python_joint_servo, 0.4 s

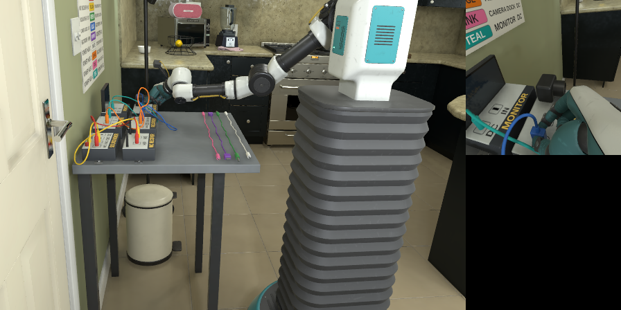R joints 38 17 43 -33 -43 116, 660 -505 924, 69 -3 -73, -1 -100 3, 0, tips 15 37 123, 16 57 125, 7 45 63, -10 43 56, -22 42 51. Torso joints 415. Base. Camera 589 1214 1338, -17 -92 -34, -99 16 6
arm.servo_j([0.670, 0.298, 0.752, -0.582, -0.746, 2.031])
arm.gripper.move(0.000)
arm.move_thumb(0.015, 0.037, 0.123)
arm.move_index(0.016, 0.057, 0.125)
arm.move_middle(0.007, 0.045, 0.063)
arm.move_ring(-0.010, 0.043, 0.056)
arm.move_little(-0.022, 0.042, 0.051)
torso.move(0.415)
base.move(0.000, 0.000, 0.000)

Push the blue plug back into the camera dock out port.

arm.servo_j([0.677, 0.297, 0.736, -0.583, -0.743, 2.032])
arm.move_thumb(0.020, 0.072, 0.105)
arm.move_index(0.024, 0.021, 0.104)
arm.move_little(-0.021, 0.042, 0.051)
